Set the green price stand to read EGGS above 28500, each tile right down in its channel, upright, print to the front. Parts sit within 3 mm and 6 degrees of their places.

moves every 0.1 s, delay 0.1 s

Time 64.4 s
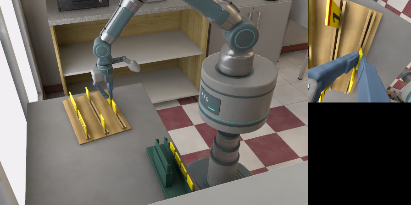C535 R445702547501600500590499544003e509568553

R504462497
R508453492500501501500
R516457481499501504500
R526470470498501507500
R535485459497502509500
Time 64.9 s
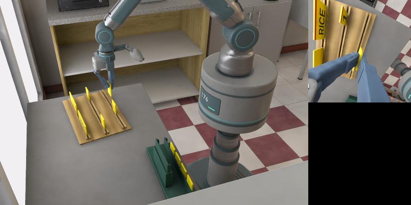C535 R451684540495600499590505542003e522554551

R541494451495503510500
R544499447493503510500
R545498447492502509500
R546498447491502505500
R547498447492502501500
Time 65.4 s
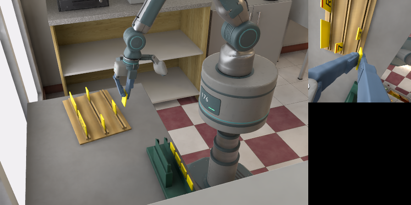C535 R472683514479597489590524536003e539544542

R548499446493502496500
R548499446495501492500
R549499447497501488500
R549499448499501486500
R547499449501502487500
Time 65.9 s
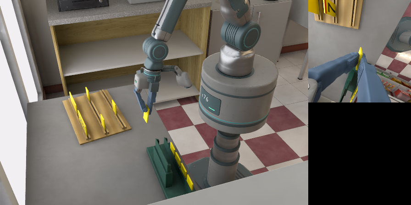C535 R495683487491598483594514532003e547543531

R544501453502502488500
R536505462502501490500
R526509472501501493500
R515510485500500496500
R507508494
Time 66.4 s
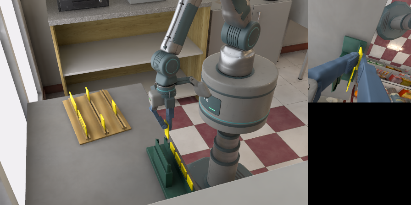C535 R511686469504599487595500530003e549547519

R502504500
hold
hold
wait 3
R500499502
hold
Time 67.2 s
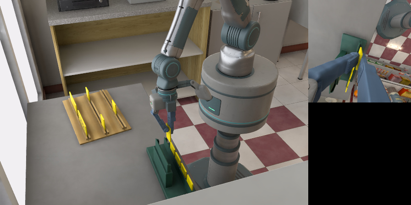C535 R511687469505599486595499530003e548548519

R500498502
hold
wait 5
R500500501
R500503502
R500505502
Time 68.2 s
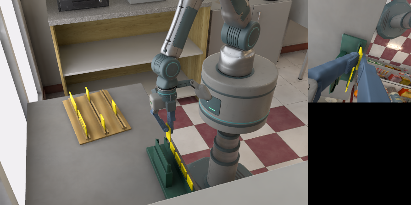C535 R511688469505599486595499530003e548548518

R500505501
R500504501
R500503501
R499502500
R498501500499500500500
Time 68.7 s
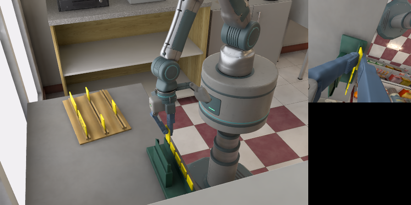C535 R511690470505599486595499530003e547549517

R499501501
R499500503
R499500503
R499501503501500501500
R500503501503500502500
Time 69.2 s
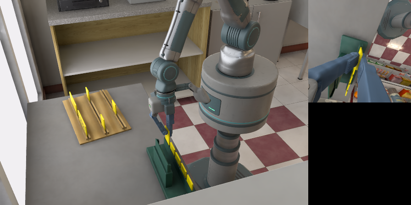C535 R510691470505599486595499530003e546550517

R500505500505500502500
R501505499507500502500
R501504499507500502500
R502503499506500503500
R502503499504500502500
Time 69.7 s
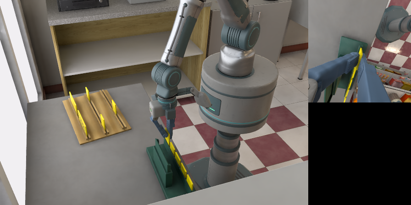C535 R511694469502600496595499530003e547552512

R501504500502500501500
R501505501
R501504501
R501503501
R501503501
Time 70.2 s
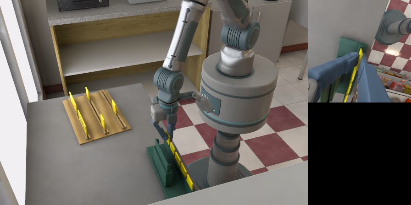C535 R511696469501600499595500530003e546554510

R501504501
R500504501
R500504501
R500504501
R501503501
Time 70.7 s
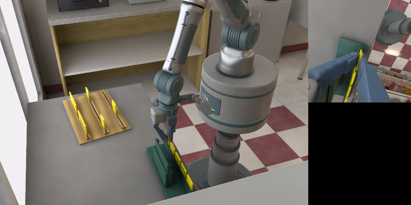C535 R511699469501600499595500530003e545556509

R501502501
hold
hold
R500499501
hold
hold
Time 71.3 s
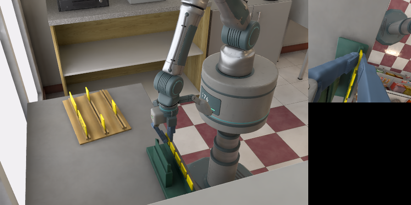C535 R511699469501600499595500530003e545556509

hold
R501499501500500500510
R501499501500500500508
hold
hold
R500497501
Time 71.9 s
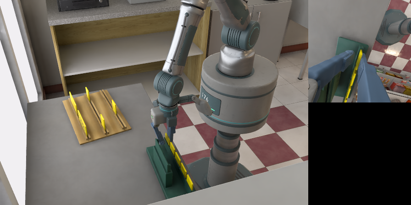C535 R511699469501600499595499530014e545556509

R502490502
R503482502
R502472502500501500500
R498468503500503500506
R489475505499509501500
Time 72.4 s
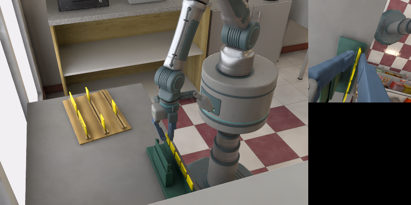C535 R512692469501600499596500529014e549550513

R480488508497518502500
R468497511494530504500
R458499514492539506500
R451498517489544506500
R448498518487547506500
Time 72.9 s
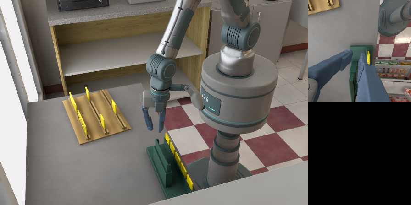C535 R499687473494600493599505491020e546549519

R447499518486548506500
R447499518486547505500
R447498518487547502500
R447498519488547499500
R448499519490547496500
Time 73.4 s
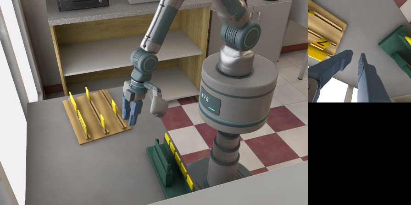C535 R470687483476595483552498415020e535552527

R449499519492546493500
R450499520494546490500
R450499520496547488500
R451499520498548486500
R452499520500547486500
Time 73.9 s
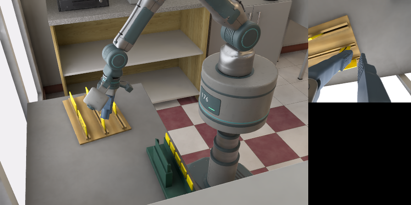C535 R444687493481598491472485405020e520563529

R454500519501546487500
R457501518502543489500
R466504514502535493500
R475508510501526496500
R487509505501515499500
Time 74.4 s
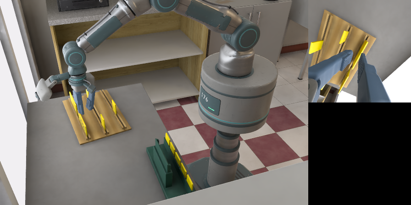C535 R423689502499600500414499449020e504584531

R495508502
R500503500500501501500
R501500499
hold
hold
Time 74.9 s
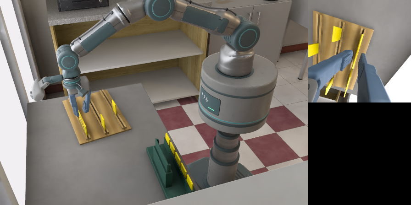C535 R420692503500600500410500457020e503587531

hold
hold
R503498499
hold
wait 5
R501501500
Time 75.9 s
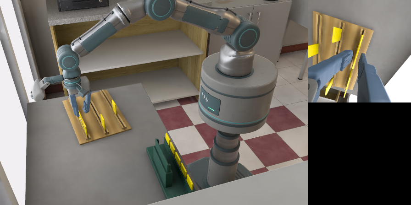C535 R420692502499600500410500457020e503587531

R501505500
R501513500
R501519500
R503522501
R505520502
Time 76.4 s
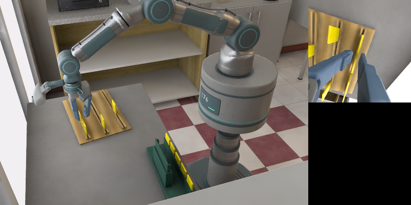C535 R420699503500600500410500457020e501591530

R506515502
R504509502
R502503501
hold
hold
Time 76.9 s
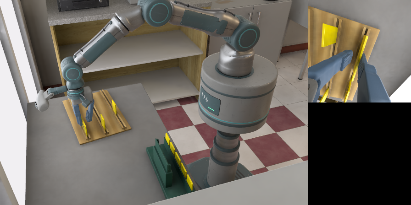C535 R422704503499600500410500457020e501592530

R502498500500499501480
hold
R502499499500500500500
R501499499
R501499500
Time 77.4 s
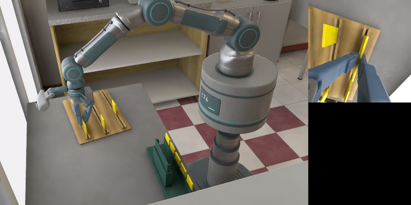C535 R422704503499600500410499456003e501592530

hold
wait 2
R501489500
R502478500
R504460498500497501500
R509447494500492501500
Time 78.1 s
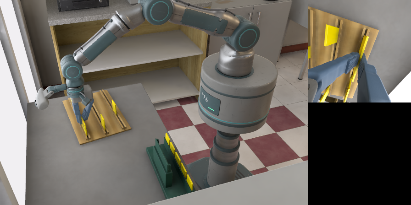C535 R422699503499600500410499456003e503587531

R518438485499482504500
R529440477499471507500
R539452469499460511500
R546468464499454513500
R549485461499450515500
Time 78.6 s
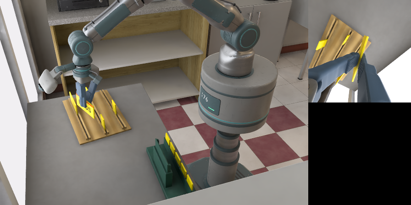C535 R434673493487599496441489420003e522561529

R550494461500449516500
R551498461502450515500
R551498461504450513500
R552499461507450509500
R552500462510450506500
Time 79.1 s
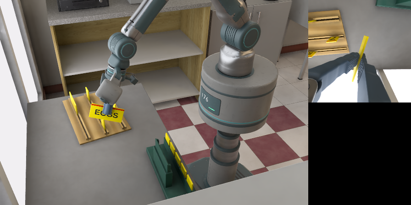C535 R459670472471594480528489405003e540549526

R553500462512450503500
R554500463513450500500
R554499463514450496500
R553499464515450494500
R552499465514450494500
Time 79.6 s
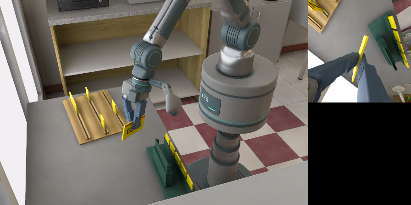C535 R486670453487598483592506461003e548549516

R549500468511453494500
R540499475508462495500
R528499482505473496500
R515498491502485498500
R506499497500493499500
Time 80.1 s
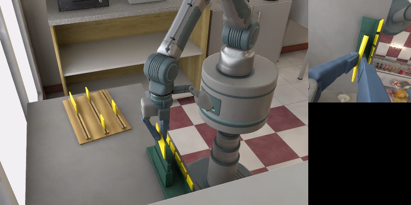C535 R506671439501600495596500527003e551554506

hold
R501498501
hold
hold
hold
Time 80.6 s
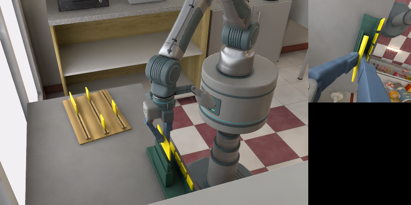C535 R507671438502600495595500530003e551554506

hold
R500499502
R499499503
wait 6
R500499502
R500502503
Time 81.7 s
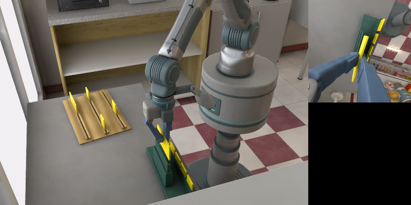C535 R506671439502600495595500530003e551554506

R501504503
R501505503
R501504502
R500503501
R498502500
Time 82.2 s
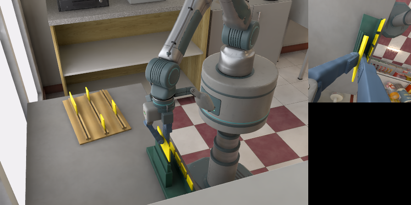C535 R506674439502600495595500530003e551555506

R497501500
R498501501
R499501502
R499501503
R499501504
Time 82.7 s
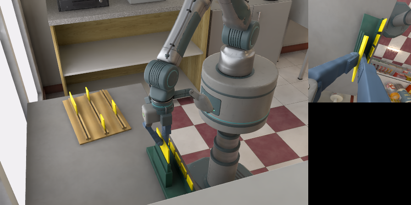C535 R506675439502600495595499530003e550555505

R499502503
R500503502501500501500
R500504501503500501500
R501504501503500502500
R501505501502500501500
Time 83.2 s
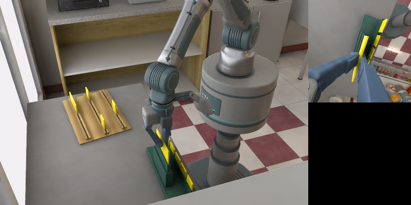C535 R506677439501600498595499530003e549557503

R501505501501500501500
R501504501501500500500
R501503501
R501503501
R500503502
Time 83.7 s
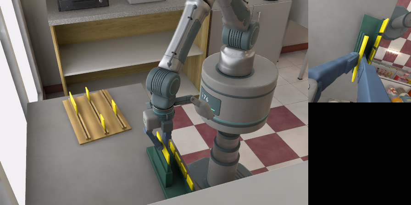C535 R506680439501600499595500530003e549558502

R500503502
R500503502
R501504501
R501504501
R501503502
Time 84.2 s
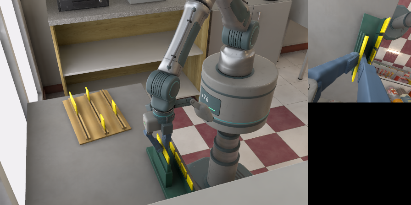C535 R506683439501600499595500530003e548560501

R500503502
hold
hold
R500501501500500500510
R500501501500500500508
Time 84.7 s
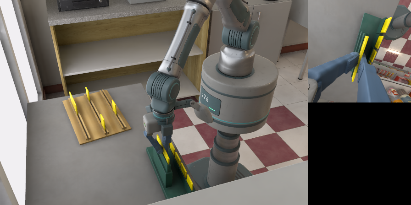C535 R506683439501600499595500530003e548560501

hold
R500499501
R501497502
R502490502
R503479502500500500540
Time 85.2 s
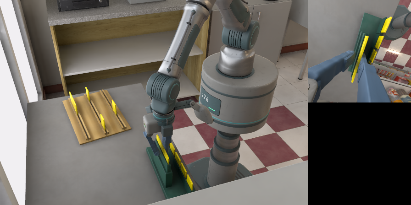C535 R506683439501600499595500530014e548560501

R503463502500500500540
R504452504499500501540
R511452509496500502540
R522462516493500504536
R533478524489500506500
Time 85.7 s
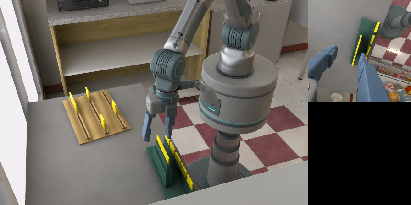C535 R511663442497600494595504530080e557547512

R541490530486500508500
R543497531485500508500
R539498528486500507500
R527499521490500504500
R516499513494500502500
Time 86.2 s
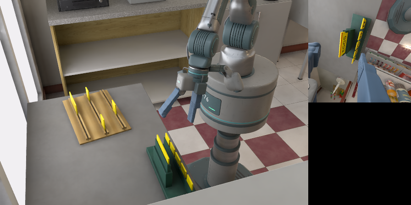C535 R529661455484595471593524527090e573534532

R507499506
hold
hold
R500498501
hold
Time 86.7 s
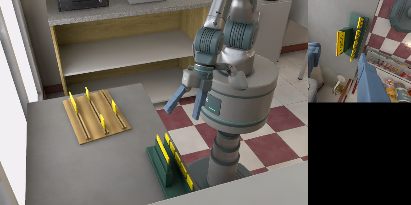C535 R531661456484594470593524526090e574533534

hold
hold
hold
hold
hold
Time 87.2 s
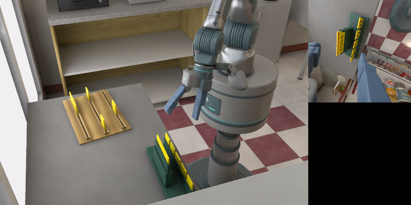C535 R531661456484594470593524526090e574533534

hold
hold
hold
hold
hold
